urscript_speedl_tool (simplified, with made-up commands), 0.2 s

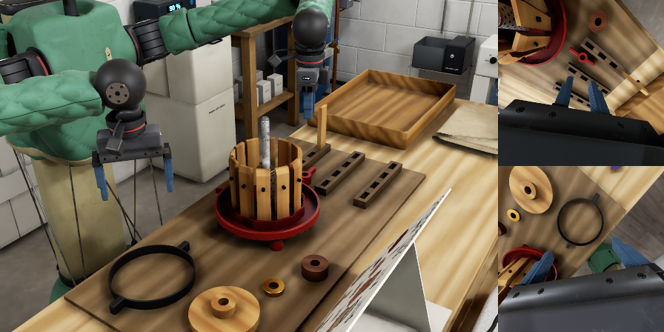R -230 533 874, 0 100 0, -98 0 -19, 110. L 131 546 1240, 1 100 0, 24 0 97, 30. Camera 1629, -2 49 87, 100 3 0

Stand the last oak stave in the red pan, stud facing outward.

right: speedl(in_tool([0.000, -0.001, 0.000, 0.00, 0.00, 0.00]), a=5)
right: rq_move(0)
left: speedl(in_tool([-0.029, 0.220, 0.021, 0.00, 0.00, -1.45]), a=5)
left: rq_move(185)
